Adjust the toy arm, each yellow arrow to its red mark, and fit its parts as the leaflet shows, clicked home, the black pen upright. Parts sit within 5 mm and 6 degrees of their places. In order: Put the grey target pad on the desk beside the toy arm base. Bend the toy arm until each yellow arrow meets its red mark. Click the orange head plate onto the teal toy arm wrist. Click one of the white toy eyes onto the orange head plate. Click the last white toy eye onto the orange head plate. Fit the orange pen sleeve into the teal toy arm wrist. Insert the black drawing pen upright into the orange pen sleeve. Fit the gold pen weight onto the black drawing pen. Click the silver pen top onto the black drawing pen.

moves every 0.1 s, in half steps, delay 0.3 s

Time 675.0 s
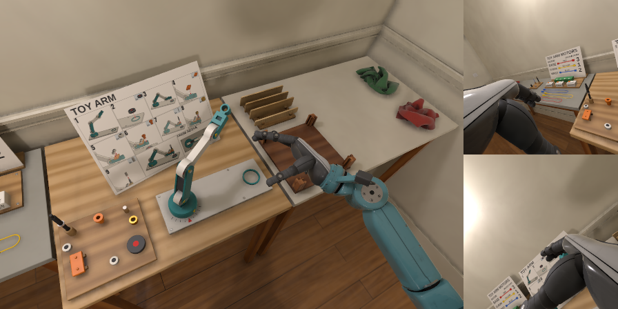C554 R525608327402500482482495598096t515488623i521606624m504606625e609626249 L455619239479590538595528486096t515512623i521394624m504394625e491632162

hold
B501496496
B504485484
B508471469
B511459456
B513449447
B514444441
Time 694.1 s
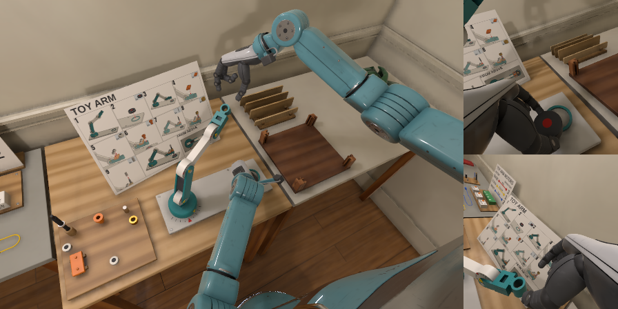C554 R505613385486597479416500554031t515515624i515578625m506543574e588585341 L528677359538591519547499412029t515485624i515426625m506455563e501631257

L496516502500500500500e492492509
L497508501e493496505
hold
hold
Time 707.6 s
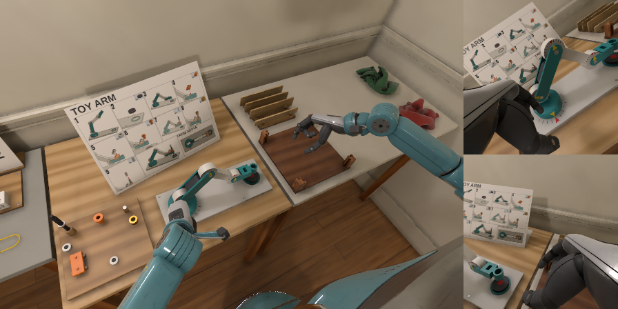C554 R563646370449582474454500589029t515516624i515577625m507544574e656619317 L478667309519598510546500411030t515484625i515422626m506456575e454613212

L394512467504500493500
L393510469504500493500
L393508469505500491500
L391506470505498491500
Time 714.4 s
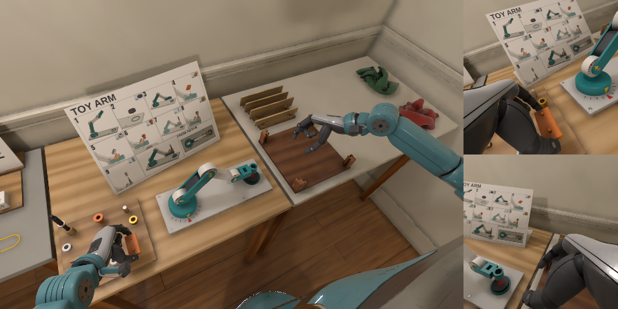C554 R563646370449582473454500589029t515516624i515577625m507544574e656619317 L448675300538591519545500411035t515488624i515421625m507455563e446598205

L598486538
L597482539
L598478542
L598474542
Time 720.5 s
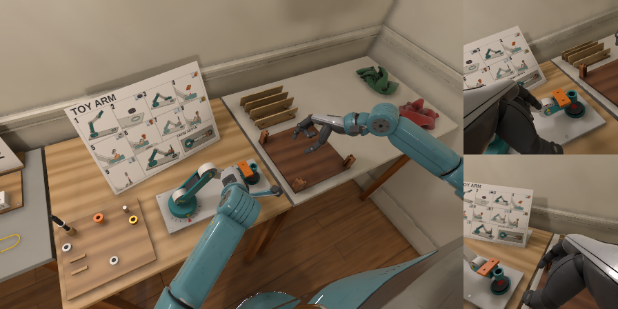C554 R563646370449582473454500589029t515516624i515577625m507544574e656619317 L517659333534592521551501414046t515495624i515412625m506456574e477630239

L403528449501494498500
L401528452501494498500e452452431
L400526454500494500500
L399524456500492500500
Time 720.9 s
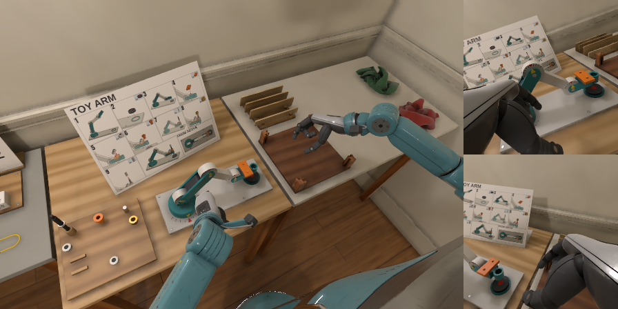C554 R563646370449582473454500589029t515516624i515577625m507544574e656619317 L498664317533591523555501417046t515495624i515412625m506456574e464624216

L399520456
L396518457499494497500
L396516457501492498500
L395516458500492500500
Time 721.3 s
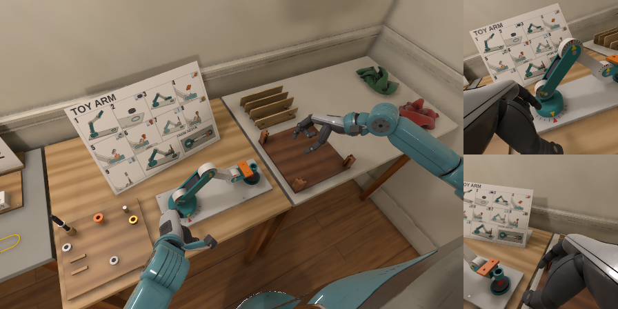C554 R563646370449582473454500589029t515516624i515577625m507544574e656619317 L480668308533591525559501419046t515495624i515412625m506456574e458616206

L395514458500494500500
L396512461500494500500
L400512461500494500500
L405510464500494500500
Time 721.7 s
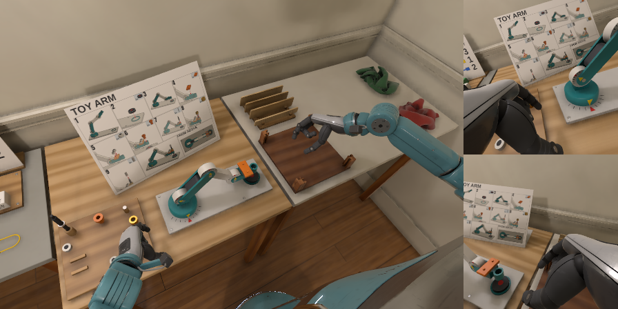C554 R563646370449582473454500589029t515516624i515577625m507544574e656619317 L458672299533591527563500422046t515495624i515412625m506456574e452605198

L418508469500494500500
L439506477
L464504486500498500500
L482502495
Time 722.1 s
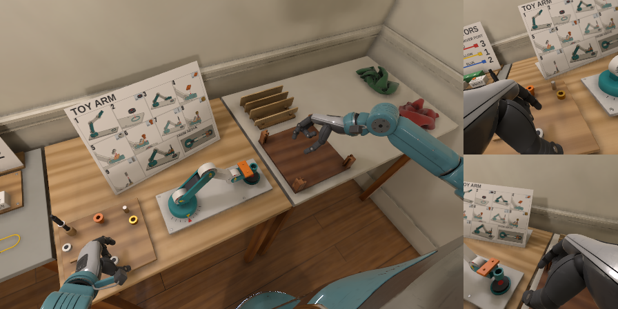C554 R563646370449582473454500589029t515516624i515577625m507544574e656619317 L435674290532591528566500425046t515495624i515412625m506456574e447594197

hold
hold
hold
hold
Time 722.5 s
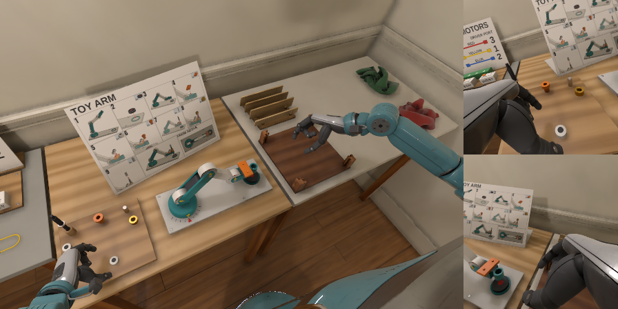C554 R563646370449582473454500589029t515516624i515577625m507544574e656619317 L428675288531590529567500426046t515495624i515412625m506456574e446592198

L503500499
L504500500
hold
hold
hold
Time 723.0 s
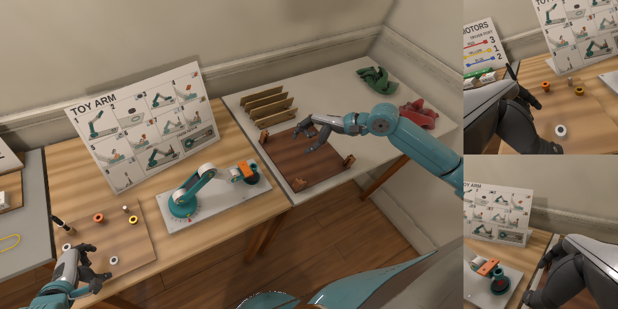C554 R563646370449582473454500589029t515516624i515577625m507544574e656619317 L428675288531590529567500426046t515495624i515412625m506456574e446593198

L504512505t500495500i500505500
L508524509t500490500i500511500
L514536512t500489500i500511500
L515540513t500490500i500512500
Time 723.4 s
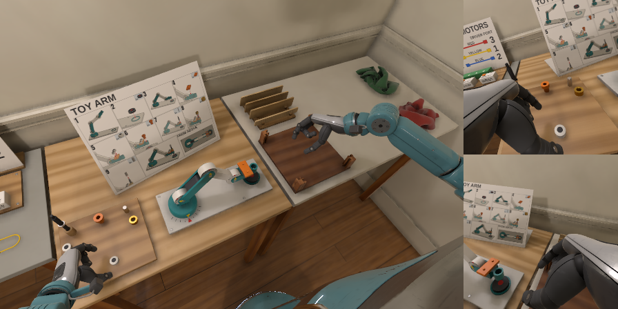C554 R563646370449582473454500589029t515516624i515577625m507544574e656619317 L428675288531590529567500426046t515495624i515412625m506456574e446593198

L514538512t500491500i500505500
L508528507t500502500
L502516504t501498499i501506499
Lt500499500i500503500
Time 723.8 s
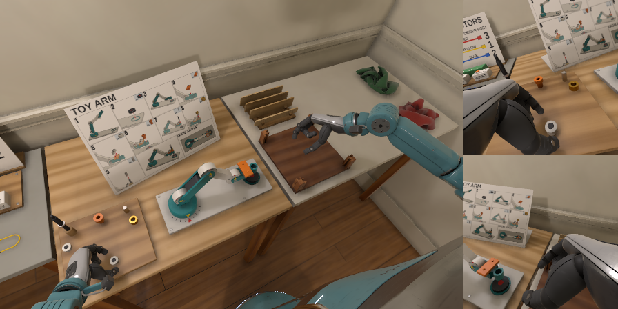C554 R563646370449582473454500589029t515516624i515577625m507544574e656619317 L432684291532590529567500426025t515481625i515426626m506456574e448600201

Li500502500
Lt500492499i500506499m500500499
Lt501487498i501512498m501500497
Lt500489498i501510498
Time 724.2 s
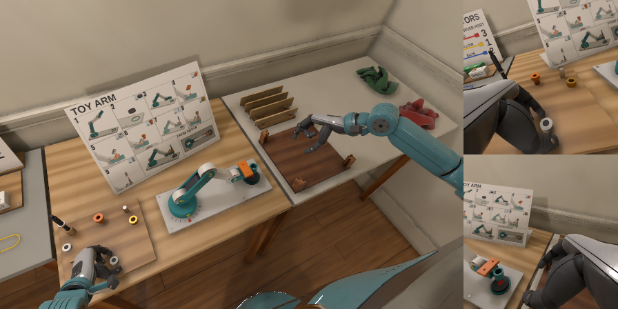C554 R563646370449582473454500589029t515516624i515577625m507544574e656619317 L432685291532590529567500426024t515481624i515429625m506456574e449602202

Lt500490498i501509498m500500497
Lt500494499m500500497
Lt500496499i500504499m500500497
Lt500495499i500505499m500500497
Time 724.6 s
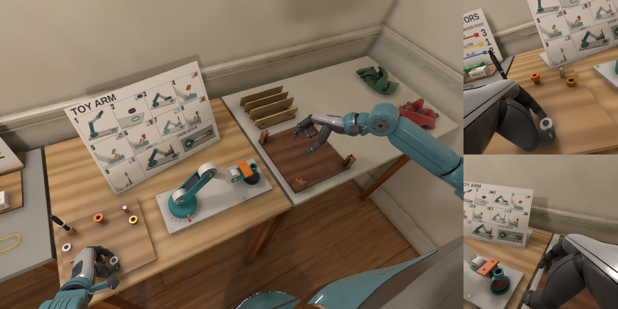C554 R563646370449582473454500589029t515516624i515577625m507544574e656619317 L432686292531590529567500426010t516472623i516438624m507456571e449602202

Lt500494499m500500497
Li501506499m500500497
Lt501493499i501507499m500500497
L500502500
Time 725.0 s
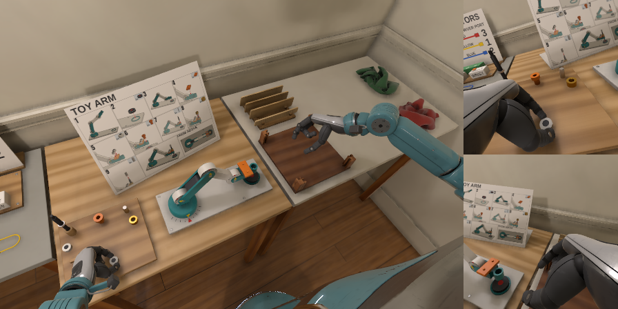C554 R563646370449582473454500589029t515516624i515577625m507544574e656619317 L432686292531590529567500426009t515471623i516438624m507456567e449602202

Lt501492499i501508498m500499498
Lt501490498i501509497
Lt501489498i501510497
L500496500t501488497i501511497
L500484500
L500474500t501489497
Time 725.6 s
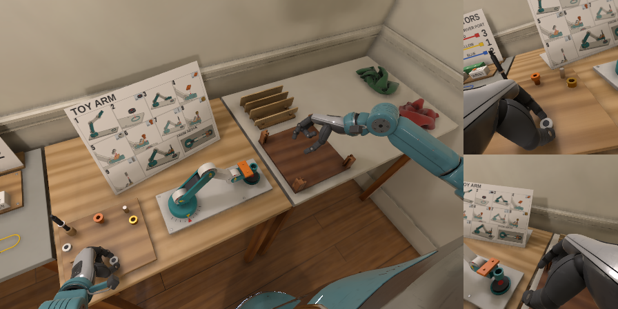C554 R563646370449582473454500589029t515516624i515577625m507544574e656619317 L432686292531590529567500426009t516471624i516439625m507455563e449602202

L500470500i502512496e491478492
L500478500
hold
L503498499
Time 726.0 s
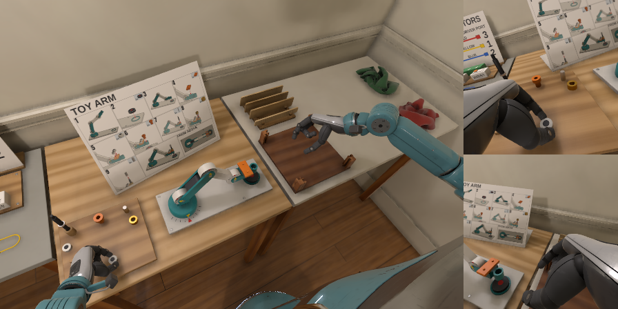C554 R563646370449582473454500589029t515516624i515577625m507544574e656619317 L432682291531590529567500426008t516470624i515439625m507455563e448599201

hold
L500500500
L500498500
L507486504
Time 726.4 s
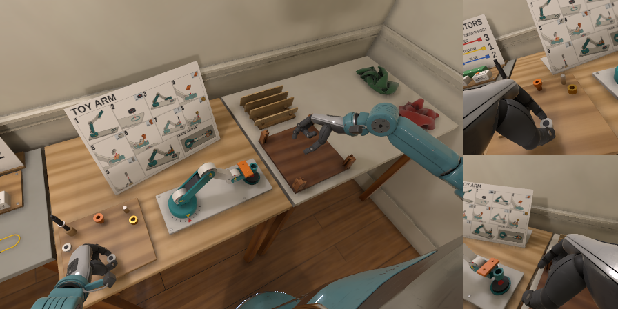C554 R563646370449582473454500589029t515516624i515577625m507544574e656619317 L432680292531590529567500426008t516470624i515439625m507455563e447598200

L519474506500502500500
L549478519500508500500
L577490530500512500500
L595498538501514498500
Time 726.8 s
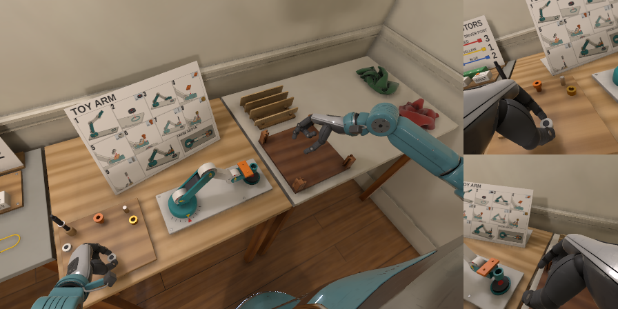C554 R563646370449582473454500589029t515516624i515577625m507544574e656619317 L434677292531590529567500426008t516470624i515439625m507455563e447597199

L602500540500516500500
L605498542500516500500
L605494542500516500500
L602488542500516500500
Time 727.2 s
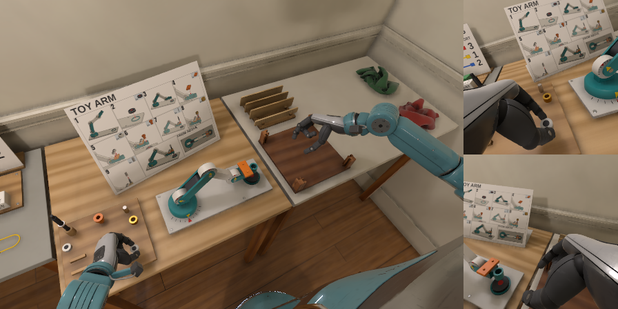C554 R563646370449582473454500589029t515516624i515577625m507544574e656619317 L452676299534590525559500419008t516470624i515439625m507455563e450604200

L601484544500518500500
L600480546501518498500e517534547
L599474548501516498500e519530552
L597470548500516500500
